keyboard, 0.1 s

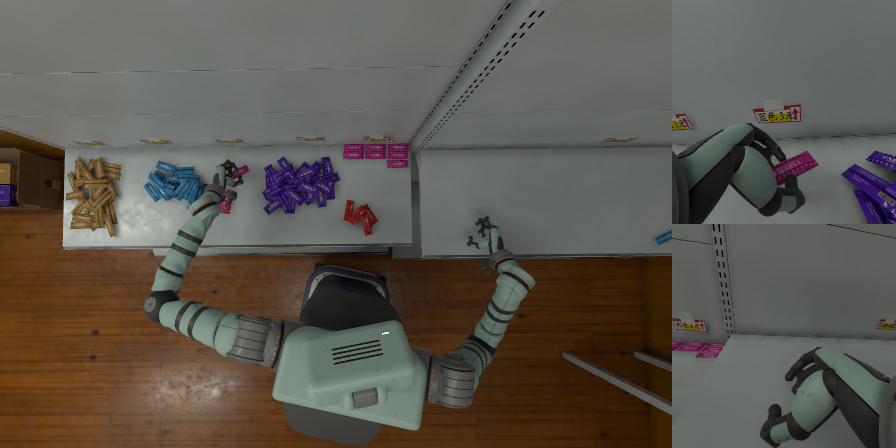R 396 1047 28, -55 79 28, 45 0 89, 22, tips 13 15 91, 14 63 92, 5 37 62. L -336 1129 222, 52 81 26, 44 0 -90, 12, tips 14 -21 91, 14 -55 92, 5 -37 55. Base. Camera 1174, -1 100 4, 100 1 0

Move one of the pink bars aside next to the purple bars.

L> d10 r4 s5 e4 j1 x12
